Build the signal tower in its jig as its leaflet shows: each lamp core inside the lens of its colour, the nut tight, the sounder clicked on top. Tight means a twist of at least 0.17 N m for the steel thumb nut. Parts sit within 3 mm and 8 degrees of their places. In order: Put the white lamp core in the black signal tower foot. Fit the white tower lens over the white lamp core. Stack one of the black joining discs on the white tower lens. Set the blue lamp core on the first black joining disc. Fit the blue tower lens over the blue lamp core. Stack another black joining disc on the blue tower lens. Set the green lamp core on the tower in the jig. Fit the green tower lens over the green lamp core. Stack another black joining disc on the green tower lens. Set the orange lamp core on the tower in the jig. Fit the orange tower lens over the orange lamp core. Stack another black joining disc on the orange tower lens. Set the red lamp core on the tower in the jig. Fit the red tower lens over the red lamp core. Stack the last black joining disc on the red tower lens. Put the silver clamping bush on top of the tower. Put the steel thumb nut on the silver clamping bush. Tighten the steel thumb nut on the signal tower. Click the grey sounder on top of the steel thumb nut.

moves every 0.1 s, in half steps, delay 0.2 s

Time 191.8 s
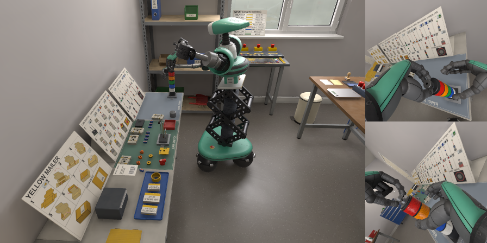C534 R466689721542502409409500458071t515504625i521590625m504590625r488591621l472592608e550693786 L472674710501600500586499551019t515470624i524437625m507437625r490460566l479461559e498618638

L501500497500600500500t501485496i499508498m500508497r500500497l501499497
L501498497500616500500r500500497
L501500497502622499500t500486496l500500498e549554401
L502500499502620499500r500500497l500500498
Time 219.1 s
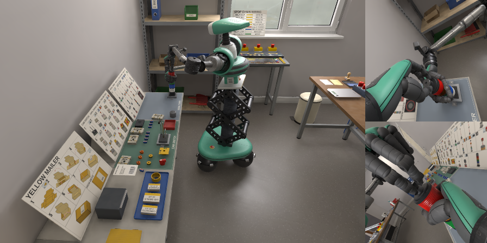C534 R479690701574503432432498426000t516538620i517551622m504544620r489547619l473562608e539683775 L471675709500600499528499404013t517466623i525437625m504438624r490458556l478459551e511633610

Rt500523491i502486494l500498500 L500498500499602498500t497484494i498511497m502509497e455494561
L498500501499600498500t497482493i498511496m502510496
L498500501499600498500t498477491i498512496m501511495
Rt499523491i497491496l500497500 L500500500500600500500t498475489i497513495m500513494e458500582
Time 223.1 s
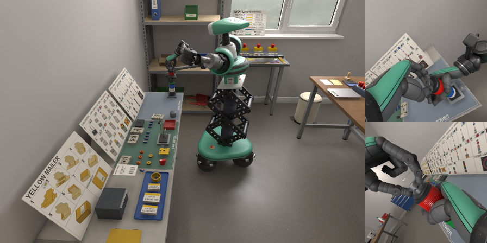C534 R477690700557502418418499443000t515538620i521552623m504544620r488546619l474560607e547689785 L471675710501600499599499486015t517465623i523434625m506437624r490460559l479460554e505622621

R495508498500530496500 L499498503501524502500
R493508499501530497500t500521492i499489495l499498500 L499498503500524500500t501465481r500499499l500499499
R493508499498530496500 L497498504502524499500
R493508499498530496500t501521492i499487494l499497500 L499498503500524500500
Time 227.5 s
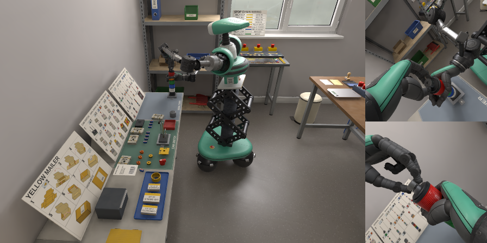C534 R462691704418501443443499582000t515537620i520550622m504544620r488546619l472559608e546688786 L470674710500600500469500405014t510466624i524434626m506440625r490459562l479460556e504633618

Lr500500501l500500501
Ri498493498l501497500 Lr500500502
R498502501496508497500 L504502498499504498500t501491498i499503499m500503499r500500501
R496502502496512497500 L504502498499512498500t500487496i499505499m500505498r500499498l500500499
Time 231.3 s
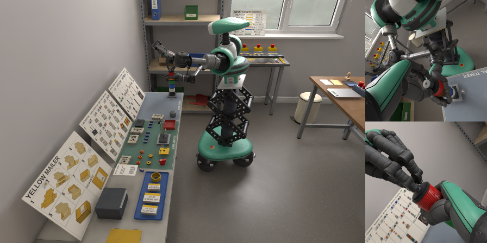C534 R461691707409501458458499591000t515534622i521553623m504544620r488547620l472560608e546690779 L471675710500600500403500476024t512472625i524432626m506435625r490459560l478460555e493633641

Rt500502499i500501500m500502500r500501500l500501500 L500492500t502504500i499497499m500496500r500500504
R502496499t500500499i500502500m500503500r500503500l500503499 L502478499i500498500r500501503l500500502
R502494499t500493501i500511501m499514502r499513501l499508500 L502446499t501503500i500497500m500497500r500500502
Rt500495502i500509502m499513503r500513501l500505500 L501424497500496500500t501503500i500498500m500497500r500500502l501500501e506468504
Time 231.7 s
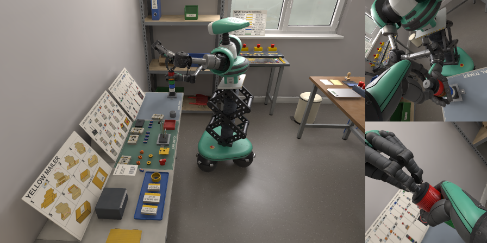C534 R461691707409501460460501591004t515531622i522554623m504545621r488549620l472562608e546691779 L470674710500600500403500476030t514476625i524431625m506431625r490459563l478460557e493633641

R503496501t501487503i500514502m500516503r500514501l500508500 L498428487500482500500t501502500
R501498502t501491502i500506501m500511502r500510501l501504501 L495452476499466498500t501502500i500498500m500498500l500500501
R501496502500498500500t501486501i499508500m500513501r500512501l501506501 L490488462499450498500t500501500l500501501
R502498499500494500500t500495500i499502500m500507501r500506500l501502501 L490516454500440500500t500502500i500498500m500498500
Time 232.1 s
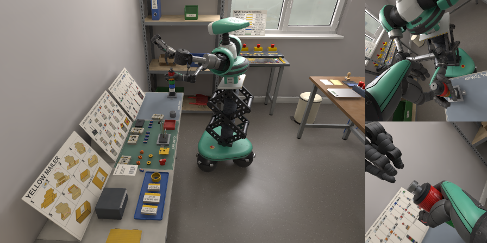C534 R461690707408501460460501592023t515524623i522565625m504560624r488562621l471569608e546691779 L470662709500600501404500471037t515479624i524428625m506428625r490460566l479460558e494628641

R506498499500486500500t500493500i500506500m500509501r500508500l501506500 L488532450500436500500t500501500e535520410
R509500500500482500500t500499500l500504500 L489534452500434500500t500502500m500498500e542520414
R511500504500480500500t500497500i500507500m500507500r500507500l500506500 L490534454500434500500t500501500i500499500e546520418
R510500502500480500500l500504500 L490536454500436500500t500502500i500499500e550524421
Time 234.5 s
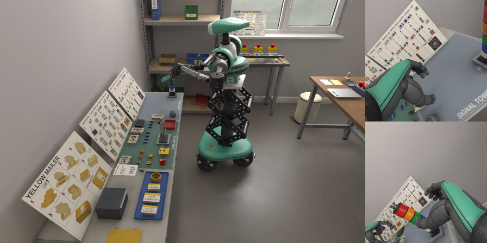C534 R493689743447501415415500553066t515506624i521587625m504587625r487588622l472590609e590669832 L465697655500600501598500479054t515488624i524419625m506419625r490460566l478461559e549651588

L518530460497436499500i500499500
L520530459498434501500t501502500i500499500
L520530459500434500500i500499500m500499500
L520530461499436498500t500502500i500498500m500499500e480502505
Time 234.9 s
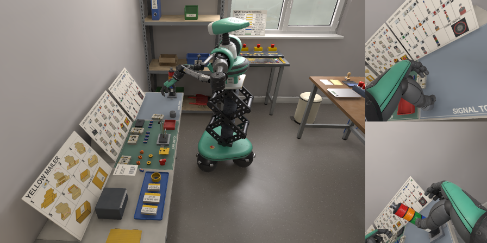C534 R493689743447501415415500553066t515506624i521587625m504587625r487588622l472590609e590669832 L469703646501600500597499524057t514489624i524417625m506417625r490460566l478461559e551651588

L518530460499436498500t500501500
L518530460499434498500t500501500m500498500
L518530460499434498500t500501500
L520530459499436498500t500502500i500499500
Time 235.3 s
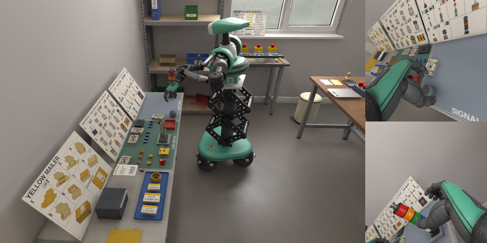C534 R493689743447501415415500553066t515506624i521587625m504587625r487588622l472590609e590669832 L472709639500600500581499559060t515491624i524416625m506416625r490460566l478461559e547651589

L520530459499436498500
L519532461499438498500i500498500m500499500
L517542467499446498500i500499500
L512544476500460500500
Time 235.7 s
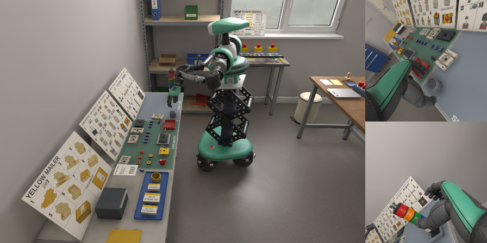C534 R493689743447501415415500553066t515506624i521587625m504587625r487588622l472590609e590669832 L476715631501600500546499589062t515492624i524415625m506415625r490460566l478461559e542650590

L506528486500478500500
hold
hold
hold
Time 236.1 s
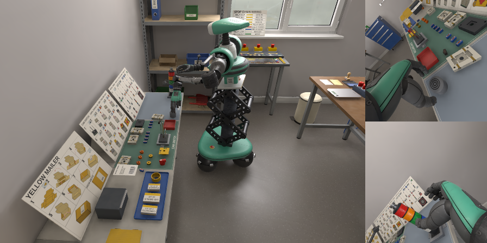C534 R492689743447501415415500553066t515506624i521587625m504587625r487588622l472590609e590669832 L479723624501600500513500599064t515493625i524414625m506414625r490460566l478461559e538649591

hold
L487516502
L479532504t500498500i500503500m500503500
L482542505t500492500i500509500m500508500
L492538502t500488500i500512500m500512500
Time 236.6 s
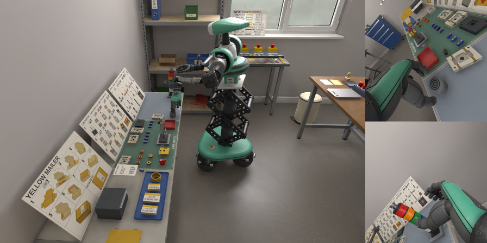C534 R493689743447501415415500553066t515506624i521587625m504587625r487588622l472590609e590669832 L479724624501600500513500599064t515493625i524414625m506414625r490460566l478461559e537649591

L500524500t500497500i500501500m500501500
Lt500491499i500504500m500504499r500500498l501500499
Lt501484497i499507499m500507498r500500497l501500497
L500500500t501478496i499512499m500511498
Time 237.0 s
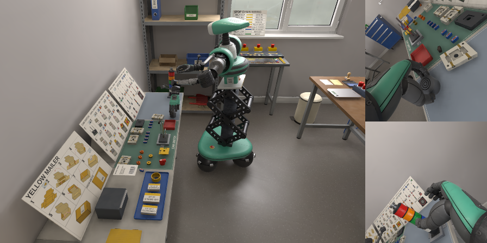C534 R492689743447501415415500553066t515506624i521587625m504587625r487588622l472590609e590669832 L476731625501600500513500599047t515484625i524423625m506422625r490460566l478461559e532649593

Lr500500497l501500497
L500492500t501480496i499512498m500511498r500500497l501500497
L500478500
L498454505500504500500r500500497l500500498
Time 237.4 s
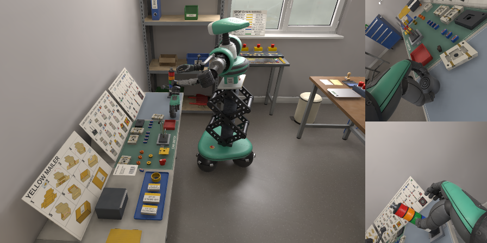C534 R493689743447501415415500553066t515506624i521587625m504587625r487588622l472590609e590669832 L476732625501600500513500599043t515481624i524424626m506423625r490460563l479461557e532649593

L499426516500508500500t502479495l500500498
L498404537500520500500
L498396564500536500500r500499498l500499498
R501500502 L495394583500548500500
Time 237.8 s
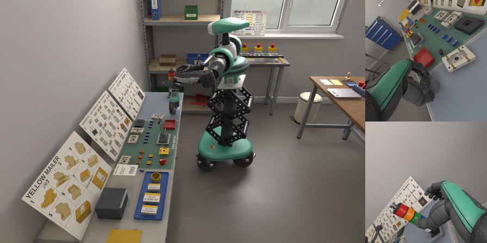C534 R492689743447501415415500553066t515506624i521587625m504587625r487588622l472590609e590669832 L476723626501600500515499599043t515482624i524424625m506424625r490460560l479461554e535649592

L495394592499552498500
L494396595499554498500r499499498l500499499
L496396594500554500500
L495396592500554500500e455468523
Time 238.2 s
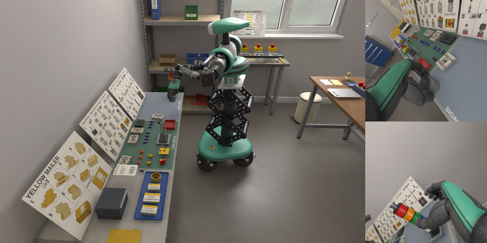C534 R493689743447501415415500553066t515506624i521587625m504587625r487588622l472590609e590669832 L475702641501600500543499590043t515482624i524424625m506423625r491459558l479460552e533647593

Re499496498 L497396591500554500500r500498499l500499500e454458530
L496396594500554500500e455452534
L495400597502554499500e455450539
L493414606502556499500e452450547
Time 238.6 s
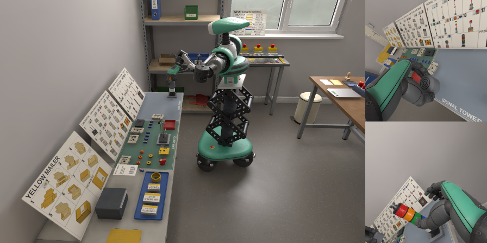C534 R493688743447501415415500553066t515506624i521587625m504587625r487588622l472590609e590668832 L474681660501600500573499568043t515482624i524424625m506423625r490458556l478459551e524640598

L492438618502558499500e451450554
L493468629500552500500e444454566
L493492633501542502500e441460579
L494506626503528501500e445466586
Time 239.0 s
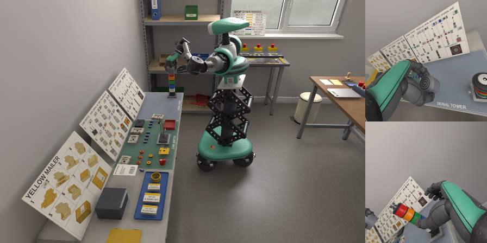C534 R493689743447501415415500553066t515506624i521587625m504587625r487588622l472590609e590669832 L473664681501600499594499535043t515482624i524424625m506423625r490457556l478458551e514630608

L493508606502514499500e455472579
L496504572
L498502532503500501500
L499500507
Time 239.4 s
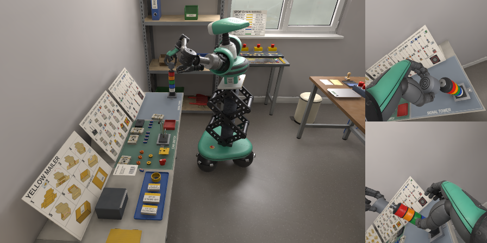C534 R493689743447501415415500553066t515506624i521587625m504587625r487588622l472590609e590669832 L472663704501600499599499514043t515482624i524424625m506423625r490457556l478458551e503622624

hold
hold
L500516500499500503500t503475494i499513497m500513496
L500532500t504466490i498518496m499518495
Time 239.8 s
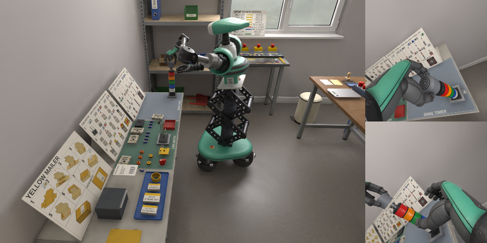C534 R493689743447501415415500553066t515506624i521587625m504587625r487588622l472590609e590669832 L472664710501600500599499514043t515482624i524424625m506423625r490457556l478458551e501622628

L500540500498500501500t505461486i498521495m499520493
L500536500t505459485m499520493
L502528499t504458484i497522494m500521492
L502520499t504459485m500521493
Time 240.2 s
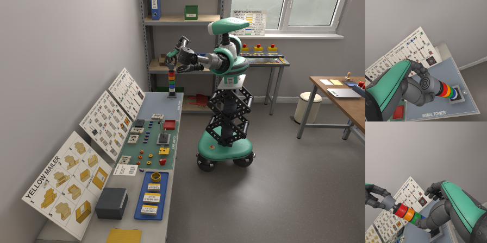C534 R493689744447501415415500553066t515506624i521587625m504587625r487588622l472590609e590669832 L471669710500600499599500514042t516481624i524425625m506424625r490457556l478458551e501623628

L500516500t504462487i497521495m500520494
L500520500t503465489i498519496m500518495
L499528498t503468490i498518496m500517495
L499530498t502470492i498516497m500516496
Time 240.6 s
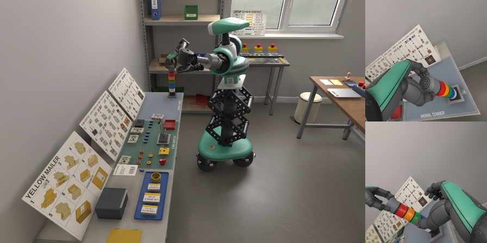C534 R493689743447501415415500553066t515506624i521587625m504587625r487588622l472590609e590669832 L472672710500600499599501514042t516481624i524425625m505424625r490457556l478458551e500625628

L499522498t502472492m500515496
L501510497t502471492
L501496497t502469492e504490498
L501484497t502467490i498518496m500516495
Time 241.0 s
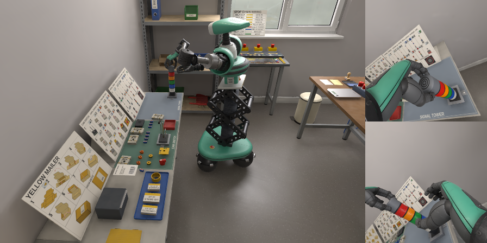C534 R493689743447501415415500553066t515506624i521587625m504587625r487588622l472590609e590669832 L472673710498600499599502514042t516481624i524425625m505425625r490457556l478458551e500626628

L502482499t502466490m500517495
hold
Lt502467490i498517496m501516495
hold
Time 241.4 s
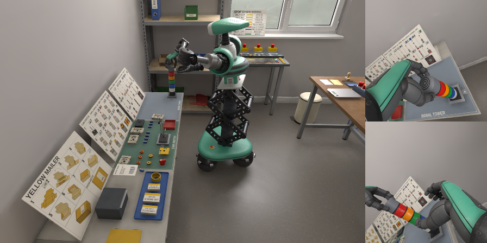C534 R492689743447501415415500553066t515506624i521587625m504587625r487588622l472590609e590669832 L471671710500600499599500514042t516482624i524425625m505425625r490457556l478458551e500624628

Lt502469491i498516497m500515496
L500500500t501484497i499508499m500508498
L500508500t500499500i500500501m499500500
L502510499t500501500i500499500m500499500
L502506499t500501500i500499500m500499500
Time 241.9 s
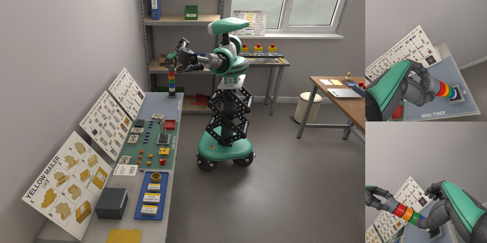C534 R492689743447501415415500553066t515506624i521587625m504587625r487588622l472590609e590669832 L471671710500600499599501514043t516482624i524425625m506424625r490457556l478458551e500624628

Lt500501500i500498500m500498500
Lt500501500i500499500
Lt499505500i500496500m500495500r500501502l500501501
Lt499503500m500497500r500503503l501503503
Lm501499500r500501505l501502505
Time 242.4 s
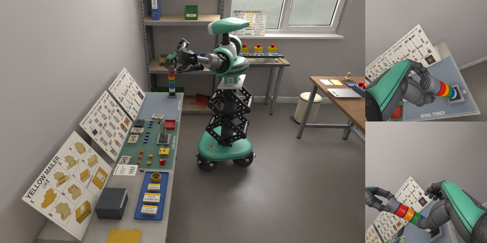C534 R493689743447501415415500553066t515506624i521587625m504587625r487588622l472590609e590669832 L472673710500600499599500514048t516485625i524422626m505422625r490457556l478458551e500624628

Lt499499500i500500499r500501503l500501503
Lt500502500i500498500m501498500r500500502l500500502
Lt500502500i500498500m500498500r500499503l500500502
Lr500499504
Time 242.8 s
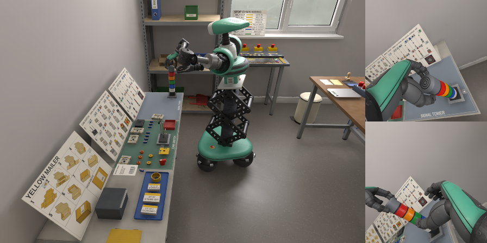C534 R493689743447501415415500553066t515506624i521587625m504587625r487588622l472590609e590669832 L472673710500600499599500514054t515488625i524419626m506419625r490459560l479461555e500625628

hold
L500494500t500503500i500498500m500497500r500500502l501500502
L500486500r500501501
L502466499t500505500i500495500m500495500
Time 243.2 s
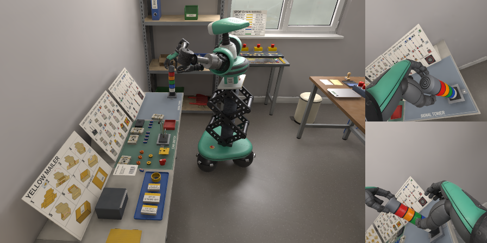C534 R493689743447501415415500553066t515506624i521587625m504587625r487588622l472590609e590669832 L472673710500600499599500514057t515489625i524417626m506417625r490458564l478461557e500625628

L506440495r500501501l500500501
L523426479m500497500r500501501l500500501
L552430456e530480462
L568446439e541484448
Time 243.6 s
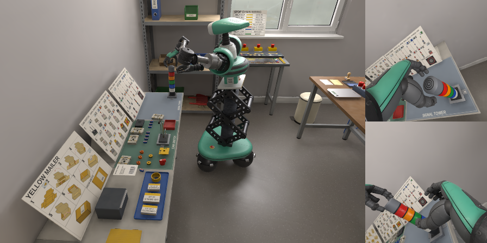C534 R493689743447501415415500553066t515506624i521587625m504587625r487588622l472590609e590669832 L472666710500600499599500514066t515493625i524413626m506413625r490459565l479461559e501623628

L570458438e539494449
L551474454
L525488478
hold
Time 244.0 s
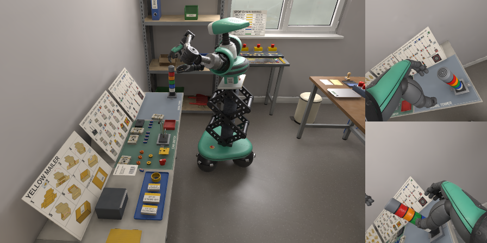C534 R493689743447501415415500553066t515506624i521587625m504587625r487588622l472590609e590669832 L483654700499600499599501514068t515494625i524412626m506411625r490460566l479461559e508620619

L500500500
hold
hold
hold
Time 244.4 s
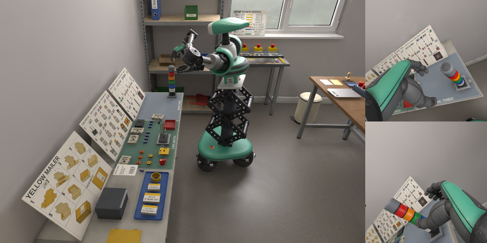C534 R492689744447501415415500553066t515506624i521587625m504587625r487588622l472590609e590669832 L486653697500600499599500514068t515494625i524412626m506411625r490460566l479461559e509620616

hold
hold
hold
hold
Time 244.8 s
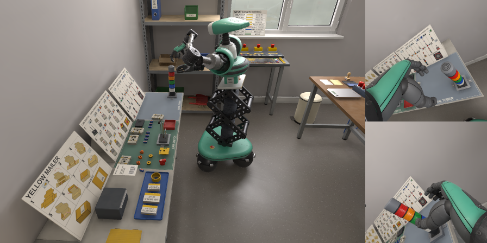C534 R493689743447501415415500553066t515506624i521587625m504587625r487588622l472590609e590669832 L486653697500600499599500514068t515494625i524412626m506411625r490460566l479461559e510620616

hold
hold
hold
hold
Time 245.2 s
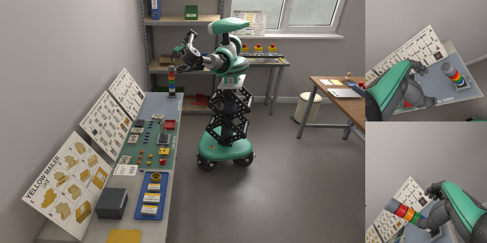C534 R493689743447501415415500553066t515506624i521587625m504587625r487588622l472590609e590669832 L486653697500600499599500514068t515494625i524412626m506411625r490460566l479461559e509620616

done
